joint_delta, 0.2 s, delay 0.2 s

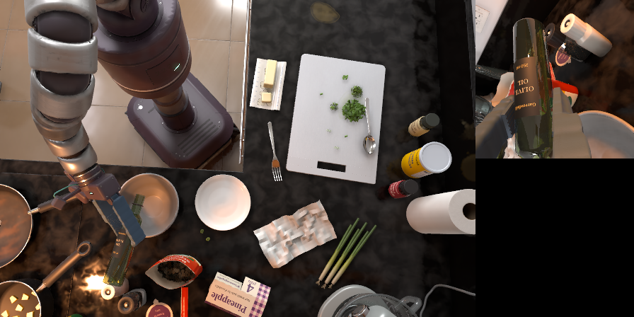R joints 65 14 -22 36 -28 -28 -104, 466 -397 150, 83 -24 -51, -56 -47 -69, 47. Torso joints 357. Camera 647 -172 1141, -14 13 -98, 67 74 0

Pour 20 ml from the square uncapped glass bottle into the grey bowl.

R505501497499500498491489 T501
